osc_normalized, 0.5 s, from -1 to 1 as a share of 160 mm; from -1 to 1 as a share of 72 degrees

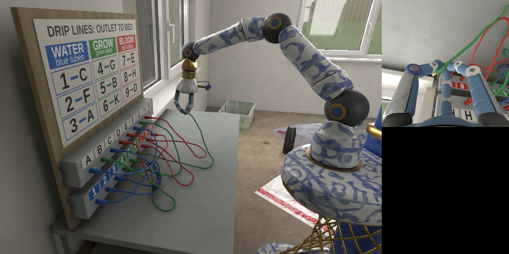R 473 -412 164, 9 -4 -99, 61 79 3, 7, tips 0 -16 146, 7 8 145, -5 6 143. Base. Camera 632 582 529, -17 -90 -40, -98 18 0

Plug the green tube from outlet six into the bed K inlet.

[0.435, 0.128, 0.149, -0.056, -0.015, 0.358, 0.90, 0.000, 0.000, 0.000, 0.000, 0.000, 0.000, 0.000, 0.000, 0.000, 0.000, 0.000, 0.000]
